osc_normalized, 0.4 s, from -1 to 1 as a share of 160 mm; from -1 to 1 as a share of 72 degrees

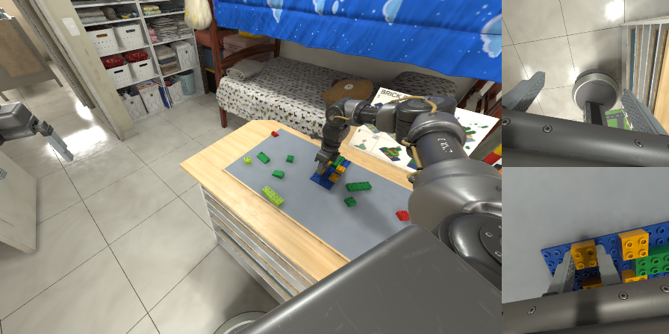R 514 -572 35, 0 -1 -100, 37 -93 1, 30. L 589 261 360, 0 0 -100, 0 -100 0, 110. Base. Head -26 46. Camera 120 -33 652, 63 -30 -72, -44 -90 0

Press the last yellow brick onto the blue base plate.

[0.000, -0.001, 0.039, -0.002, -0.003, 0.006, 0.17, 0.000, 0.000, 0.000, 0.000, 0.000, 0.000, -1.00, 0.000, 0.000, 0.000, 0.000, 0.000]
